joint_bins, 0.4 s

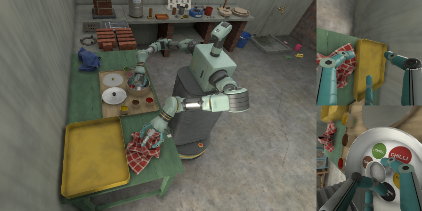R joints 45 60 -54 106 -101 63 -57, 490 -213 63, 24 67 -71, -25 -66 -71, 56, tips 0 29 102, 35 19 147, -34 19 147. L joints -38 134 24 113 76 -62 -48, 583 419 256, 64 34 -69, 48 53 70, 80, tips 0 48 147, 42 -24 147, -42 -24 147. Torso joints 303. Base. Camera 717 820 1038, -25 -60 -76, -95 28 9

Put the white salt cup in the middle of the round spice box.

128 128 128 128 128 128 128 144 128 128 128 148 137 128 108 137 128 128 128 128 128 128 128 128 145 128 128 128 128 128 128 128 128 128 128 128 128 128
